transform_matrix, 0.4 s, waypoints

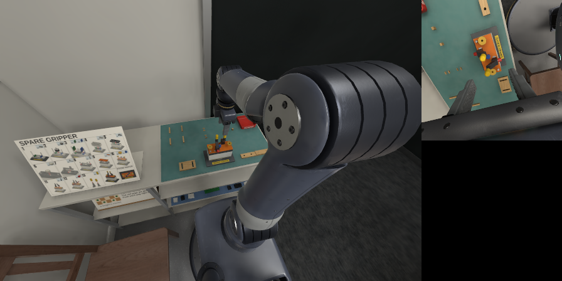R 417 -3 287, 4 0 -100, -100 1 -4, 60. Base. Head -13 52. Camera 14 151 732, 60 -15 -79, -23 -97 1
matrix: -0.011 -0.999 0.040 0.417 -1.000 0.011 0.004 -0.003 -0.004 -0.040 -0.999 0.287; gripper: 0.060
base: 0.000 0.000 0.000
head: -0.230 0.906

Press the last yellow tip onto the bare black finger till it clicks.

done
